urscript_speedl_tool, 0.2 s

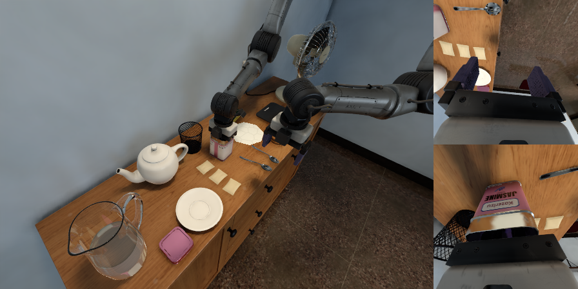R 42 553 570, 0 100 0, 79 0 -61, 19. L 209 420 409, 0 100 0, 74 0 -67, 94. Base. Camera 1418, 3 70 71, 100 -4 0

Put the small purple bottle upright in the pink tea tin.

speedl(in_tool([0.001, 0.002, 0.015, 0.00, 0.00, 0.00]), a=5) # right
rq_move(255) # right
speedl(in_tool([0.000, 0.000, 0.000, 0.00, 0.00, 0.00]), a=5) # left
rq_move(0) # left
set_base([0.000, 0.000, 0.00])
